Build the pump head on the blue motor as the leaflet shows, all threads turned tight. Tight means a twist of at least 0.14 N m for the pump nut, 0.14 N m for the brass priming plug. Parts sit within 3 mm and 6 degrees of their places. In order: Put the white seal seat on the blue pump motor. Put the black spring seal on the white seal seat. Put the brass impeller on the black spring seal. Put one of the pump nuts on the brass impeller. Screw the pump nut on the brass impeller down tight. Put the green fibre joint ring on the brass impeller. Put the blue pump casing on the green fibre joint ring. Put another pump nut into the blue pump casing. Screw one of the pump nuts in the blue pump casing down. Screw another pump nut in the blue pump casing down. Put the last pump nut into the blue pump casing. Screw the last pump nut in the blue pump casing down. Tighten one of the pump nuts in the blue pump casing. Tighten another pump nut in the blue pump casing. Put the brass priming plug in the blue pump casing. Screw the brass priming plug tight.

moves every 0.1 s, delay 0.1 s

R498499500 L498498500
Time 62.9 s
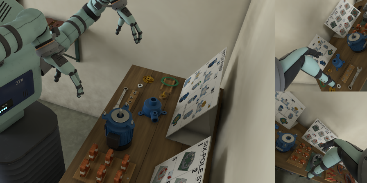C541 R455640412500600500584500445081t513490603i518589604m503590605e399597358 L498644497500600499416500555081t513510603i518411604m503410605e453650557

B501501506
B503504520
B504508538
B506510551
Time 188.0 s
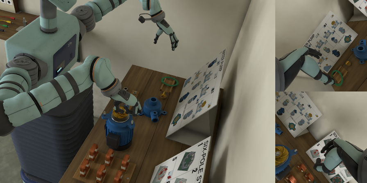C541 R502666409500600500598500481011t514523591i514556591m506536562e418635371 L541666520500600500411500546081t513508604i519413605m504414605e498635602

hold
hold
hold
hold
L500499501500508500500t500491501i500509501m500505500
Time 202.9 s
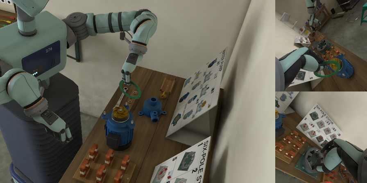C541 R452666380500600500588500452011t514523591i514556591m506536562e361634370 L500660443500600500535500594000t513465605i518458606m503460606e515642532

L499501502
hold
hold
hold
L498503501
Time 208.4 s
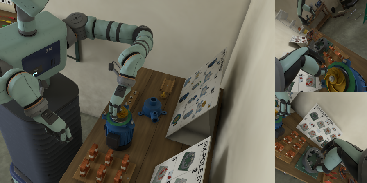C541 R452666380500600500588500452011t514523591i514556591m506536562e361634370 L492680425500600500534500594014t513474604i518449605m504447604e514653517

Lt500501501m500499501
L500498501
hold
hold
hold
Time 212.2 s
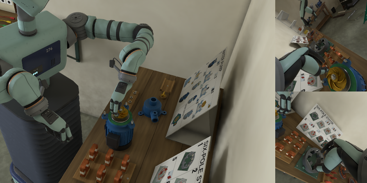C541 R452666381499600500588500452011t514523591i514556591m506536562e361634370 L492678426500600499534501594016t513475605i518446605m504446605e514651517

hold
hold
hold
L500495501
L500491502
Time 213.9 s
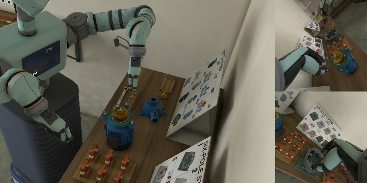C541 R452666380500600500588500452011t514523591i514556591m506536562e361634370 L506665448500600500491500600016t513475605i518446605m504446605e514639544

L515498525500482500500
L515498525501482500500
L514499524501482500500
L514498524500482500500
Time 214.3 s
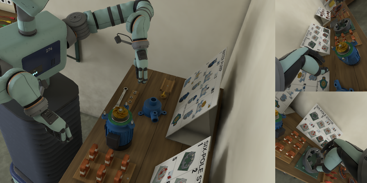C541 R452666381500600500588500452011t514523591i514556591m506536562e361634370 L513665459500600500463500593016t513475605i518446605m504446605e511636555

L514498525500482500500
L514498525501482500500
L515498525501482500500
L513499523500483500500
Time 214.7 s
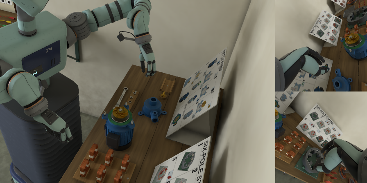C541 R452666381500600500588500452011t514523591i514556591m506536562e361634370 L520665470499600500438500579016t513475605i518446605m504446605e507634563

L507499514500490499500
hold
hold
hold
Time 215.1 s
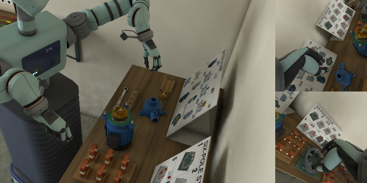C541 R452666381499600500588500452011t514523591i514556591m506536562e361634370 L523665475500600500429500570016t513475605i518446605m504446605e506634566

hold
hold
L499498500
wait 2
Li500499501
Lt500504501i500494502m500498501
Lt499515502i501485503m500490502
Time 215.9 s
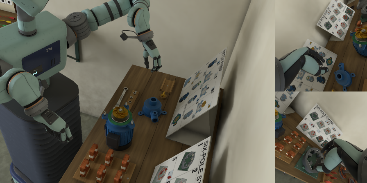C541 R452666380499600500588500452011t514523591i514556591m506536562e361634370 L523665475500600500429500570017t513475605i518446606m504446605e506634565

Lt500523501i501477501m501479502
Lt500530498i501477499m501475501
Lt500523497i501484498m502475498
Lt500514497i501488497
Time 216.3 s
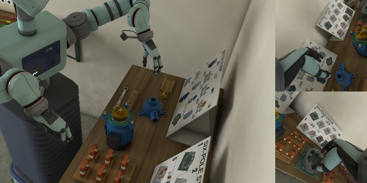C541 R452666381499600500588500452011t514523591i514556591m506536562e361634370 L523665475500600500429500570066t513501606i519421607m504423608e506634565

Li501492498m501491498
Lt500503499
Lt500499500i500499499m500499499
L504505503500496500500t500490501i500506501m500506500
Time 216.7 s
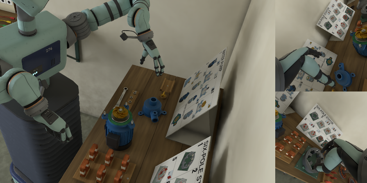C541 R452666381499600500588500452011t514523591i514556591m506536562e361634370 L523665475500600500429500570081t512510603i520412605m506411606e506634565

L513514507500491500500t500484501i500512501m500512500
L518527509500489500500t500486500i500513500m500512500
L517541509500488500500t500495500i500510500m500512500
L512549507500488500500t500497500i500503500m500505500
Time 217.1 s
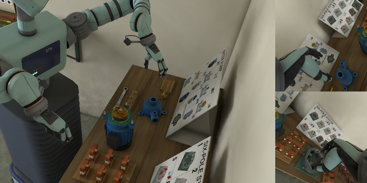C541 R452666381500600500588500452011t514523591i514556591m506536562e361634370 L529675477500600500420500560058t513495604i520425605m505423605e507638567

L507551504500488500500t500498500m500501500
L503548502500488500500t500498500i500501500m500502500
L499542501500488499500e508514488
L498530501500491499500
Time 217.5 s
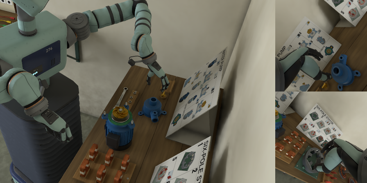C541 R452666381499600500588500452011t514523591i514556591m506536562e361634370 L532697479499600500410499544054t513493604i520427606m505427605e510645564

L499516500
L499507500
L499502501
hold
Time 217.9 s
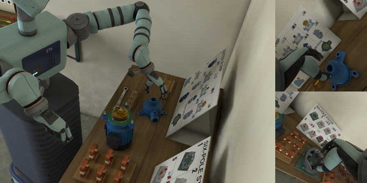C541 R452666381500600500588500452011t514523591i514556591m506536562e361634370 L532705479500600500408499539053t513493604i520428606m505428605e511647562

hold
hold
L499504501
L499512501
L499520501499500500500
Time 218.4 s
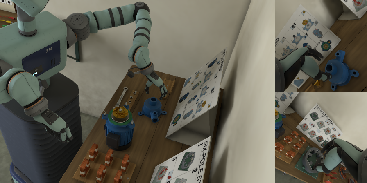C541 R452666380500600500588500452011t514523591i514556591m506536562e361634370 L532707479500600500408500539053t513493604i520428606m505428605e511648562

L499523502
L498517502
L499509501
L499503500
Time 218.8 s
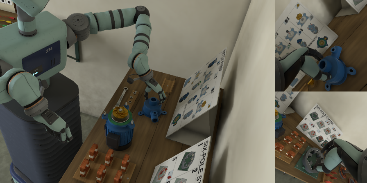C541 R452666381499600500588500452011t514523591i514556591m506536562e361634370 L532715479500600500408500539053t513493604i520428606m505428605e512652562

hold
hold
hold
Lt500495500i500504500m500505500
hold
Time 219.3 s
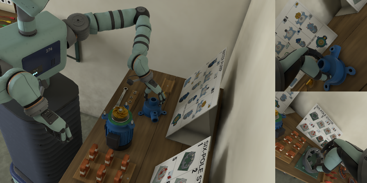C541 R452666381500600500588500452011t514523591i514556591m506536562e361634370 L532716479500600500408500539051t513492604i520429606m505429605e512653562

Lt500495500i500504500m500505500
Lt500496500i500504500m500505500
Lt500496500i500505500m500505500
Lt500496500i500505500m500505500
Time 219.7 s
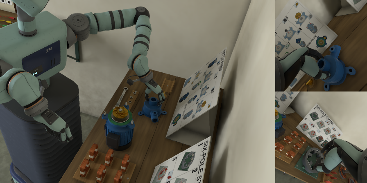C541 R452666381499600500588500452011t514523591i514556591m506536562e361634370 L532716479500600500408500539039t513487604i520434606m505436605e512653562

Lt500496500i500505500m500505500
Lt500496500i500506500m500505500
Lt500496500i500506500m500505500
Lt500501500i500506500m500500499
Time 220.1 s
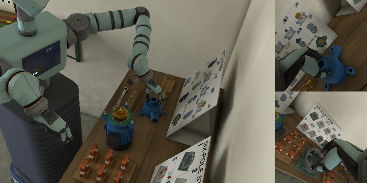C541 R452666381499600500588500452011t514523591i514556591m506536562e361634370 L532716479500600500408500539031t513484605i520440606m505440606e512653562

Lt500495499i500503499m500503499
Lt501484496i499507498m500508497
Lt502475493i499511497m499513496
Lt501481495i499509498m500510497
Lt501481495i499510497m500511496
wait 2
L499495501t501479494i498511497
